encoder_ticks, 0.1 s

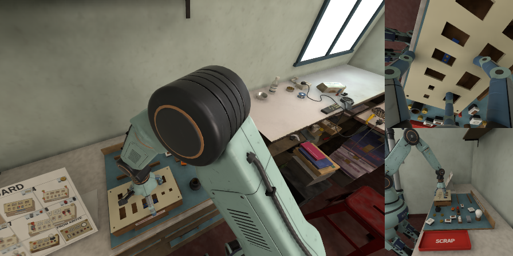R joints -34 27 113 -9 32 39, 356 254 86, 0 0 -100, 100 4 0, 115, tips 0 -78 145, 51 30 148, -51 31 148. Torso joints 260. Base. Camera 50 180 732, 67 -26 -70, -36 -93 0
1663,2361,3335,1947,2415,2491,115,0,-78,145,51,30,148,-51,31,148,260,0,0,2048

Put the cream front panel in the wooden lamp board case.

1663,2367,3335,1946,2409,2494,100,0,-47,148,48,13,147,-48,13,147,260,0,0,2048
